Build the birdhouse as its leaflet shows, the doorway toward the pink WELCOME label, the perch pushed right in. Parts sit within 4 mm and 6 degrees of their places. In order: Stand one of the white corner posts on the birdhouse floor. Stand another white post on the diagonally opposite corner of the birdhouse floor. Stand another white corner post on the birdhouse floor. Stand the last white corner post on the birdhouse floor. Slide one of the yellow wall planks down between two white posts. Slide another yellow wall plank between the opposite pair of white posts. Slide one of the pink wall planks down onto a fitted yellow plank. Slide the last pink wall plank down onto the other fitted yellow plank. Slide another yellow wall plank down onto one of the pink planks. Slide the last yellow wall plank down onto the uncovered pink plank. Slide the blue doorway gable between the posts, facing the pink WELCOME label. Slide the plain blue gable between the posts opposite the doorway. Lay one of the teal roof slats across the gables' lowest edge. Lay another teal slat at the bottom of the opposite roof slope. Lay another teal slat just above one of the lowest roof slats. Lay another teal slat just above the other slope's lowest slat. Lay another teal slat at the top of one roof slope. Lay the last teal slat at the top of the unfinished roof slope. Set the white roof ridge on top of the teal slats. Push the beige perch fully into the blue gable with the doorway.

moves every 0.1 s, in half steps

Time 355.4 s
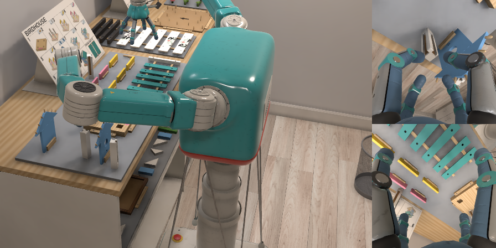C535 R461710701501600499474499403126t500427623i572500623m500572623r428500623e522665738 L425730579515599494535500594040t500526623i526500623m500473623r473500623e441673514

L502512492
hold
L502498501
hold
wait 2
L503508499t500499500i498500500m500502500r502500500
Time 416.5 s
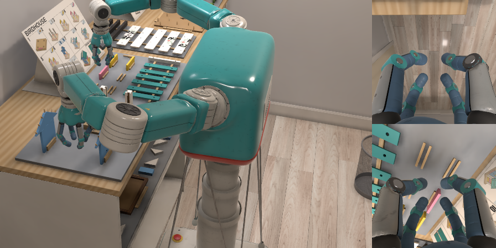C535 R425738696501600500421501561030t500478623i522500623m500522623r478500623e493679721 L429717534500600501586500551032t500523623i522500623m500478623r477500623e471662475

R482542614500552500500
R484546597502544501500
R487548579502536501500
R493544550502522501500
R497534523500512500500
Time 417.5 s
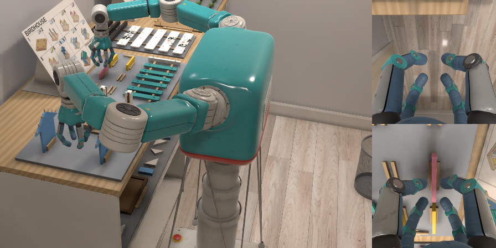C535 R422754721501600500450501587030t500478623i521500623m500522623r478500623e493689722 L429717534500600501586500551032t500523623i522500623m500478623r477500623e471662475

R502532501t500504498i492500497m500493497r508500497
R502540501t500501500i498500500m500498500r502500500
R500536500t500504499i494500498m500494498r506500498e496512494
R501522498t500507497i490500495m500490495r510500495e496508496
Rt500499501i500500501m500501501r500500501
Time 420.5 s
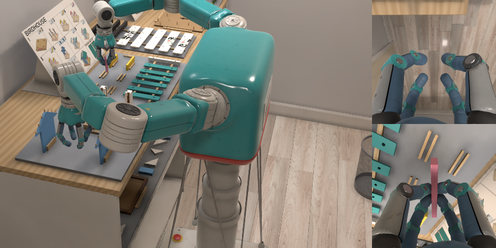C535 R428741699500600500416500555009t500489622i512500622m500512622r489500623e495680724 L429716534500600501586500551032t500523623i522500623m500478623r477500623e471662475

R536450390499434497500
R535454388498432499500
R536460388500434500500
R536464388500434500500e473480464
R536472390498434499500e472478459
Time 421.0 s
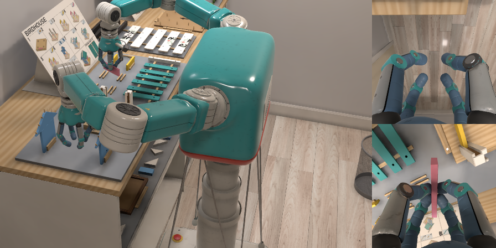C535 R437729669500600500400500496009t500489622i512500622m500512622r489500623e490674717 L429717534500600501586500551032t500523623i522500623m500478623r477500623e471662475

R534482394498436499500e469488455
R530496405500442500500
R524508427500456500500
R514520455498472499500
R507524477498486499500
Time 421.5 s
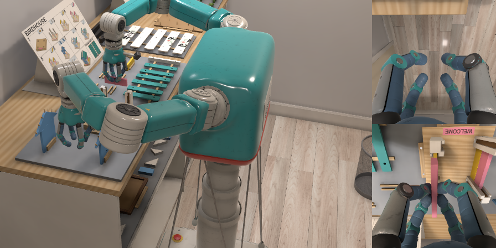C535 R443730647501600500413501451009t500489622i512500622m500512622r489500623e483674707 L429717534500600501586500551032t500523623i522500623m500478623r477500623e471663475

R504514493
hold
R502498501
hold
R500500500
R499506502499500502500
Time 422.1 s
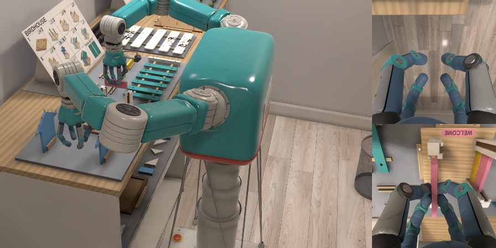C535 R444732646501600499413500450009t500489622i512500622m500512622r489500623e483676707 L429717534500600501586500551032t500523623i522500623m500478623r477500623e471663475

R499510502
R501512503499502502500
R501518498
R501530498i483501490r518501489
R503542499
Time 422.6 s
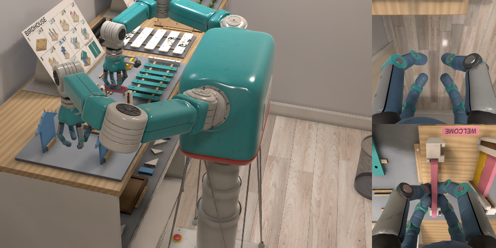C535 R443739647500600499413499451009t500489622i512500622m500512622r489500623e482679707 L429717534500600501586500551032t500523623i522500623m500478623r477500623e471663475

R502552501
R500550500
R500540500i483501490r518501489
R503524499i483501490r518501489
R503510499i483501490r518501489
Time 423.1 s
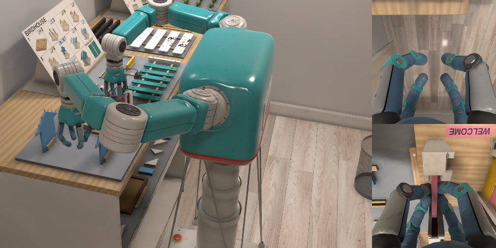C535 R443750647500600499413499451009t500489622i512500622m500512622r489500623e482686707 L429717534500600501586500551032t500523623i522500623m500478623r477500623e471663475

Ri483501490r518501489
Ri483501490r518501489
Ri483502490r518501489
Rt500507497i489501495m500488494r511501494
Rt500501499i498500499m500498499r502500499
Rt500499500i501500500m500501500r499500500
Rt500498500i502500500m500502500r498500500
Rt500497500i503500500m500503500r497500500
Rt500495500i505500500m500504500r495500500
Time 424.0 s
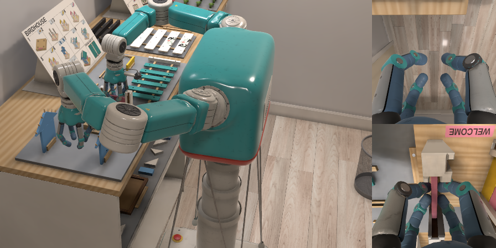C535 R443750647500600499413499451015t500486623i514500623m500514623r487500623e482686707 L429717534500600501586500551032t500523623i522500623m500478623r477500623e471663475

Rt500495500i506500500m500505500r494500500
Ri504500500
Ri501500500m500502500r498500500
hold
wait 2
R502482501t500497500i503500500m500503500r497500500
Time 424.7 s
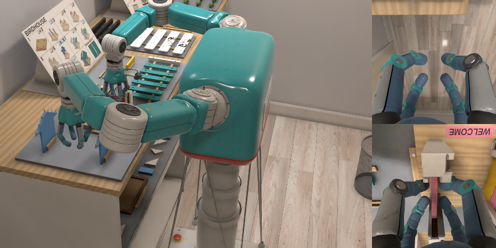C535 R443750647500600499413499451024t500481623i519500622m500519623r481500623e482686707 L429717534500600501586500551032t500523623i522500623m500478623r477500623e471663475

R502464501
R503444504
R504436511500504500500e508460506
R503440542500520500500
R506452577500536500500
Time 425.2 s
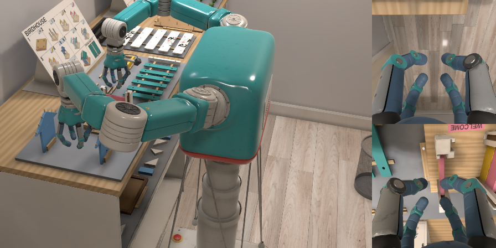C535 R444736653500600499409499459030t500479623i522500622m500522623r479500623e484678710 L429717534500600501586500551032t500523623i522500623m500478623r477500623e471662475

R507470605500548500500
R506484617501556498500
R506496622501558498500
R506502622500556500500
R506506620500556500500e562496550
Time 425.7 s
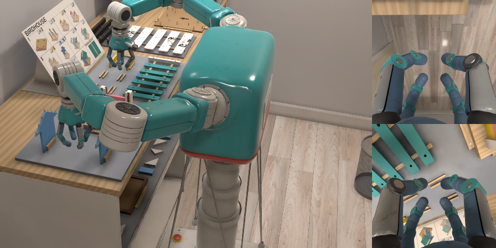C535 R445734681500600499400500503030t500479623i522500623m500522623r478500623e500676728 L429717534500600501586500551032t500523623i522500623m500478623r477500623e471662475

R506508620500558500500e558494541
R507512618501556498500
R506516620500556500500
R507520618500554500500
R506524617500554500500
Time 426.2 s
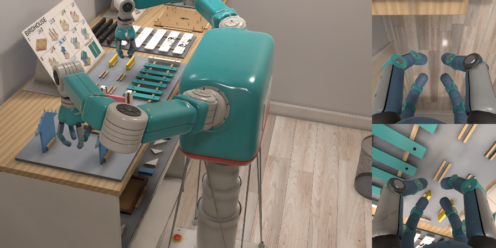C535 R447738713500600499415501553030t500479623i522500623m500522623r478500623e514677737 L429716534500600501586500551032t500523623i522500623m500478623r477500623e471663475

R505530615501554498500
R505536610503552499500e515514510
R506540595502544501500e510514507
R505542574502534501500
R503542547500522500500
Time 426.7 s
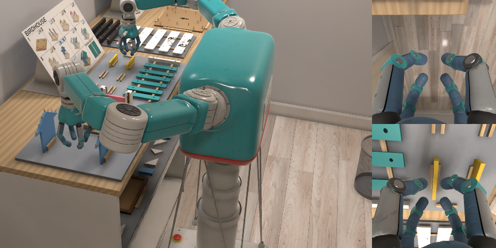C535 R448750741501600500447501585030t500479623i522500623m500522623r478500623e518682740 L429717534500600501586500551032t500523623i522500623m500478623r477500623e471663475

R500532522500512500500
R501516507
hold
hold
hold
R504514497501500503500t500501500i499500500m500498500r502500500
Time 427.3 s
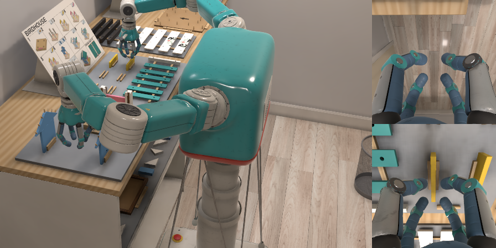C535 R448753743501600500450501587030t500479623i522500622m500522623r478500623e518684740 L429716534500600501586500551032t500523623i522500623m500478623r477500623e471663475

R504530497t500505498i493500498m500493497r508500497
R504538497t500501500i499500500m500498500r502500500
R501536498t500505498i493500497m500493497r507500497
R500522500t500499500i500500501m500500501r500500501
Rt500504499i494500498m500494498r506500498
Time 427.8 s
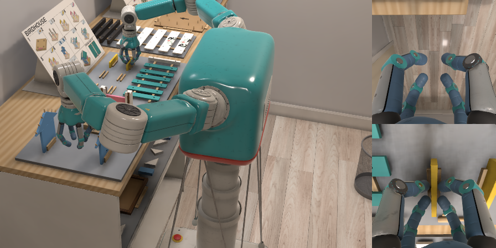C535 R448762743500600500450500587020t500483621i516500621m500516621r485500621e517688740 L429717534500600501586500551032t500523623i522500623m500478623r477500623e471663475

R503498499t500498502i503500502m500504502r496500502
hold
hold
Rt500503500i498500501m500498501r503500501
Rt500505500m500496500
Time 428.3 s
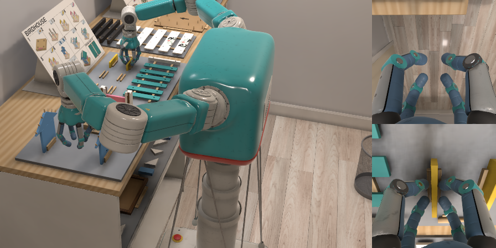C535 R448762743500600500450500587024t500482623i518500623m500519623r482500623e517688740 L429717534500600501586500551032t500523623i522500623m500478623r477500623e471663475

Rt500505500i496500500m500495500r505500500
Rt500505500i495500500m500495500r506500500
Rt500505500i495500500m500495500r506500500
Rt500502500i495500500m500499500r506500500
Rt500503498i495500497m500495497r505500497
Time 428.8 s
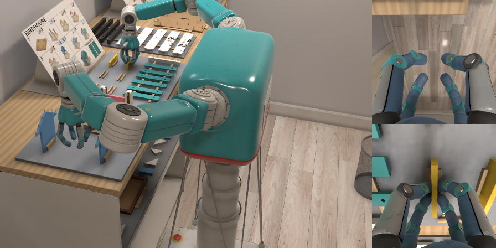C535 R448762743500600500450500587013t500488624i514500624m500514624r488500625e517688740 L429716534500600501586500551032t500523623i522500623m500478623r477500623e471663475

Rt500508495i488500493m500487493r512500492
Rt500513492i481500488m500480488r519500487
Rr519500488
R500494500
R501480498500498500500
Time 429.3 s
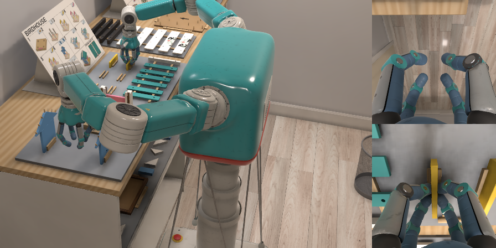C535 R448762743500600500450500587009t500490622i512500622m500512622r490500622e517688740 L429717534500600501586500551032t500523623i522500623m500478623r477500623e471663475

R500464491500496500500
R498450470500488500500
R498442443500480500500
R495442417500470500500e492470494
R493444398500462500500e481470488
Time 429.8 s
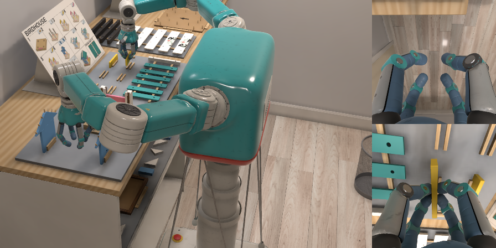C535 R447750732500600500438500579009t500490622i512500622m500512622r490500622e517682740 L429716534500600501586500551032t500523623i522500623m500478623r477500623e471662475

R491450385500458500500e469474482
R492456384501458498500
R491458381501456498500
R490460383500456500500
R491464381500456500500
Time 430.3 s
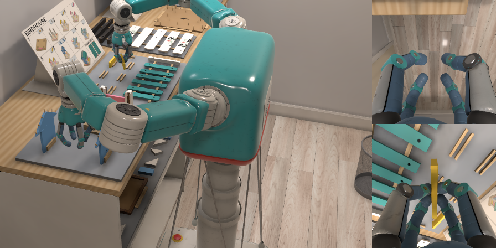C535 R444739700500600501412500548009t500490622i512500622m500512622r490500622e507677733 L429717534500600501586500551032t500523623i522500623m500478623r477500623e471663475

R491466381498456499500
R491468381498456499500e442488450
R491470381500456500500e441486443
R493474377500454500500e440488436
R491476377498454499500e439492426
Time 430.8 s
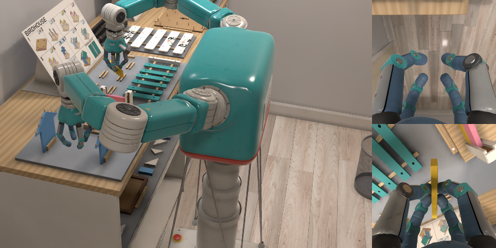C535 R441731668501600500400501508009t500490622i512500622m500512622r490500622e492674719 L429716534500600501586500551032t500523623i522500623m500478623r477500623e471662475

R490476378498454499500e443494422
R492480379499456502500e447492415
R492484375499456502500
R491490377500456500500
R492502393500460500500
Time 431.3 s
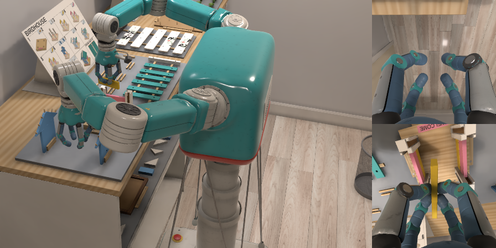C535 R438727638501600500404501471009t500490622i512500622m500512622r490500622e478673695 L429716534500600501586500551032t500523623i522500623m500478623r477500623e471662475

R492512413499466502500
R496520442499478502500
R498522468500488500500
R501516489
R501504498
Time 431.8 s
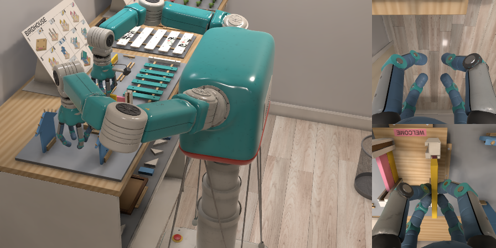C535 R437732621501600500413501450009t500490622i512500622m500512622r490500622e474677683 L429717534500600501586500551032t500523623i522500623m500478623r477500623e471662475

R502498501499500502500
hold
hold
R503502499
R503508499497502501500
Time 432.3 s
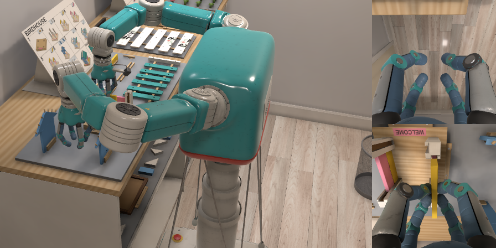C535 R437732621501600500413500450009t500490622i512500622m500512622r490500622e474677683 L429717534500600501586500551032t500523623i522500623m500478623r477500623e471662475

R503512499
R502514501
R503524499
R503532499
R501530498
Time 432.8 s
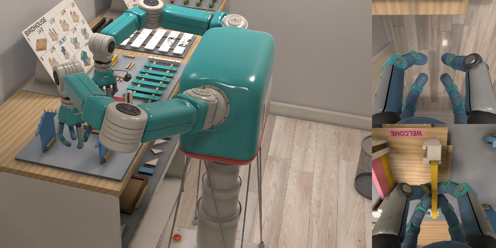C535 R437738621500600498413499451009t500490622i512500622m500512622r490500622e473681684 L429717534500600501586500551032t500523623i522500623m500478623r477500623e471662475

R500524500
R502512501
R503502499
hold
hold
Rt500506497i491500495m500491495r509500495
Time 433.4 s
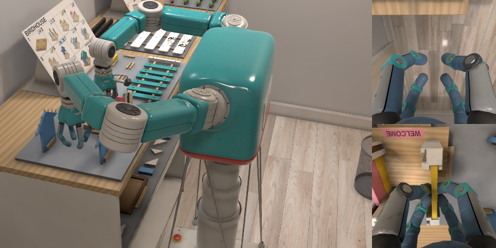C535 R437742621500600498413499451009t500490622i512500622m500512622r490500622e473683684 L429717534500600501586500551032t500523623i522500623m500478623r477500623e471662475

Rt500499500i499500500m500499500r501500500
Rt500498500i501500500m500501500r499500500
Rt500498500i503500500m500503500r498500500
Rt500497499i504500499m500504499r497500499
Rt500497500r497500500
Rt500497500i503500500m500503500r497500500
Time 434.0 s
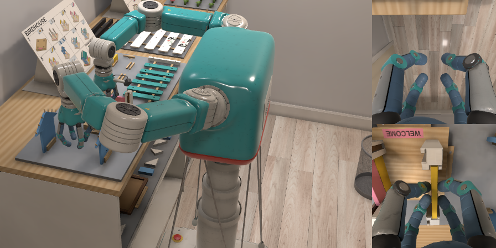C535 R437742621500600498413499451018t500485622i516500622m500516622r486500623e473683684 L429717534500600501586500551032t500523623i522500623m500478623r477500623e471662475

Ri501500500m500501500r496500500
Rt500498501i501500501m500501501
Ri501500501
Rt500498501m500501501
Rt500499500
hold
R502488501t500497500i503500500m500503500r496500501
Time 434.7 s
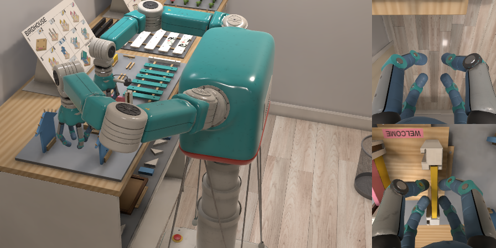C535 R437742621500600498413499451024t500482623i518500623m500519623r482500623e473683684 L429717534500600501586500551032t500523623i522500623m500478623r477500623e471662475

R502474505e501482503
R500462522500508500500t500497500i503500500e508472520
R498460553500520500500
R495464585500530500500m500501500
R496476610501538498500
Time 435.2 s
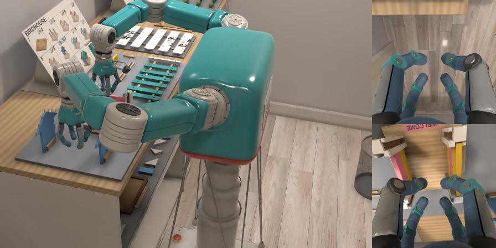C535 R436734632500600499407499462030t500478623i521500623m500521623r478500624e476677692 L429716534500600501586500551032t500523623i522500623m500478623r477500623e471662475

R495486621501544498500
R493492624500544500500
R492496626500544500500e546494577
R492502626501544498500
R491504623501544498500
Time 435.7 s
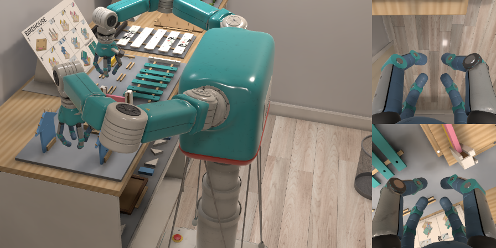C535 R434733665500600499400500502030t500478623i521500623m500522623r478500624e487676714 L429717534500600501586500551032t500523623i522500623m500478623r477500623e471663475

R493506624500546500500
R494508627502546501500
R492510626502544501500e538500540
R492514622500544500500
R493516624500544500500
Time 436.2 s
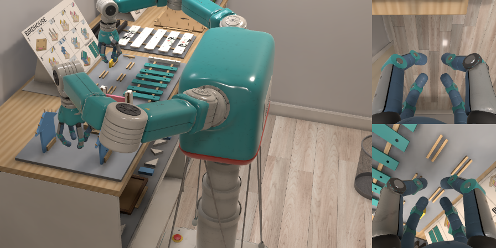C535 R432737702500600499411501546030t500478623i521500623m500522623r478500624e498678726 L429716534500600501586500551032t500523623i522500623m500478623r477500623e471662475

R493518624503544499500
R493520624502544501500
R492524622502544501500
R492528622500542500500
R493534611500538500500
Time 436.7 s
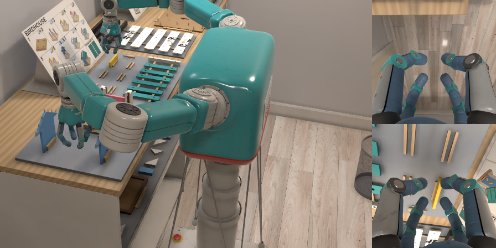C535 R430744735501600499436501577030t500478623i521500623m500522623r478500624e501683730 L429716534500600501586500551032t500523623i522500623m500478623r477500623e471662475

R495538594502534501500
R497538568502526501500
R496534538502514501500
R500524518502506501500
R500510504
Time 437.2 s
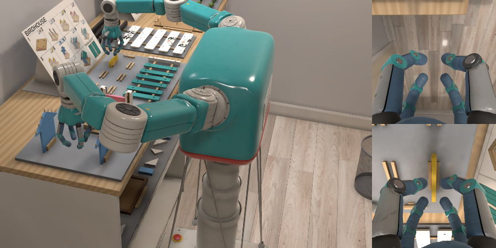C535 R429753748501600500450500586030t500478623i521500623m500522623r478500624e497690726 L429717534500600501586500551032t500523623i522500623m500478623r477500623e471662475

R502500501
hold
hold
R502514501t500502499i497500499m500497499r504500498
R502532501t500506498i491500497m500491497r510500496
R501540498t500502500i497500499m500497499r504500499e492518494
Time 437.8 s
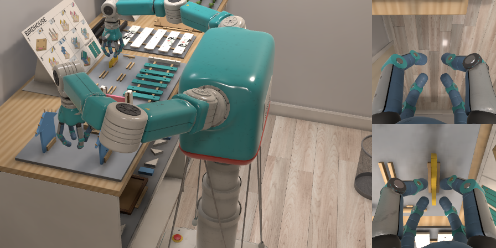C535 R429757748501600500450500587026t500480622i519500622m500519622r482500622e497693726 L429716534500600501586500551032t500523623i522500623m500478623r477500623e471662475

R500536500t500505498i493500497m500493497r507500497e490516493
R502520501500500500500t500498501i503500502m500503502r496500502
R503506499
hold
hold
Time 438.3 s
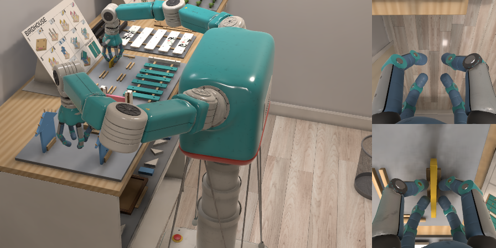C535 R429762748501600500450500587025t500480623i519500623m500519623r481500623e496695725 L429716534500600501586500551032t500523623i522500623m500478623r477500623e471662475

Rt500503500i496500500m500496500r503500500
Rt500504500i495500500m500495500r504500500
Rt500504500i494500500m500494500r505500500
Rt500504500i494500500m500494500r505500500
Rt500504500i494500499m500494499r505500500
Rt500504500i496500499m500494499r501500500
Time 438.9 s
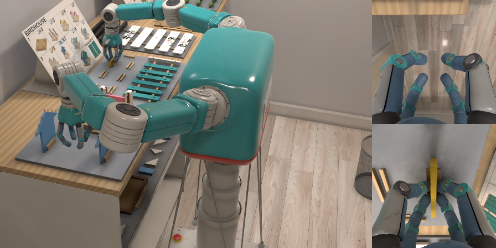C535 R429762748501600500450500587014t500486623i513500624m500513624r486500624e496695725 L429717534500600501586500551032t500523623i522500623m500478623r477500623e471662475

Rt500502499i495500498m500495498r505500498
Rt500507496i488500493m500488493r512500493
Rt500512492i481500488m500481488r519500488
Rt500513493i481500488m500481488r520500488
R503494499t500511493
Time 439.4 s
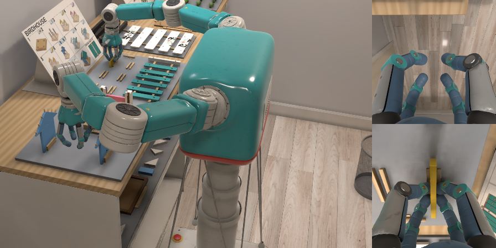C535 R429762748501600500450500587009t500488622i510500622m500510623r488500622e496695725 L429717534500600501586500551032t500523623i522500623m500478623r477500623e471662475

R501482498t500511494r518500490
R501466494500498500500
R506450474500488500500
R511440452500478500500
R513438426500468500500
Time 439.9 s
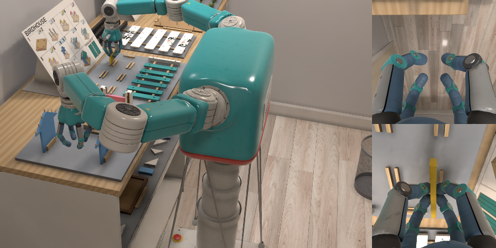C535 R430753743501600500443500582009t500488622i510500622m500510623r488500622e500689729 L429717534500600501586500551032t500523623i522500623m500478623r477500623e471662475

R515440404500458500500e523456516 Le500500500
R518444395498454499500
R519450391498452499500
R519456388498450499500
R519458388500450500500
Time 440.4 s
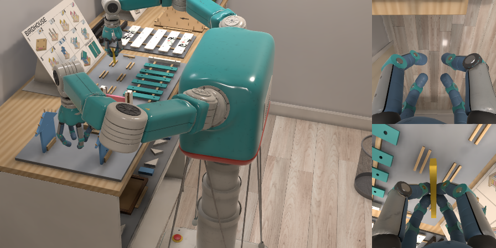C535 R434740715501600500414501551009t500488622i510500622m500510623r488500622e503680731 L429717534500600501586500551032t500523623i522500623m500478623r477500623e471662475

R519460384500450500500e484474483
R519464387498450499500
R519468387498450499500
R519468384500448500500i483500490m499482489r518500489
R520472382500448500500
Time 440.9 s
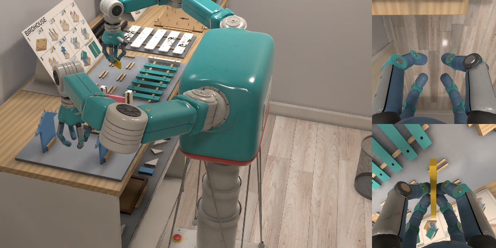C535 R438732688500600500401500512009t500488622i510500622m500510623r488500622e497675725 L429716534500600501586500551032t500523623i522500623m500478623r477500623e471663475

R520476382500448500500
R520482382498448499500
R518488386499450497500e455492443
R517498396500454500500e457496442
R514510415500462500500e466502451
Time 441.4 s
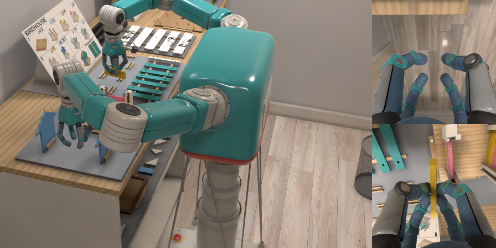C535 R442727654501600500408501461009t500488622i510500622m500510623r488500622e486673711 L429716534500600501586500551032t500523623i522500623m500478623r477500623e471662475

R511522447498476499500
R506522471497488501500
R503516490499496502500
R501504498
R502498501500500500500
